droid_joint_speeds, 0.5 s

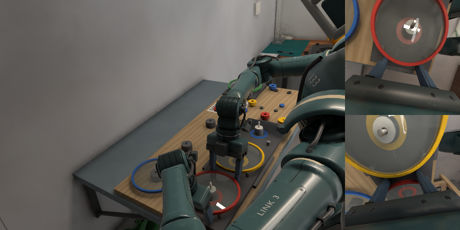R joints 77 9 -91 107 -104 77 9, 326 92 902, -2 23 -97, -100 1 2, 69. L joints 72 80 -87 129 -90 68 -43, 325 258 900, 0 -29 -96, -100 -1 1, 69. Torso joints 399. Base. Camera 17 674 1478, 56 -68 -48, -81 -58 -12

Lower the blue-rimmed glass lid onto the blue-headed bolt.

[0.00, 0.04, 0.00, 0.03, 0.01, 0.00, -0.02, 0.09, 0.00, 0.03, 0.01, -0.02, 0.03, 0.00, -0.06, 0.09, 0.000, 0.000, 0.000, 0.000]
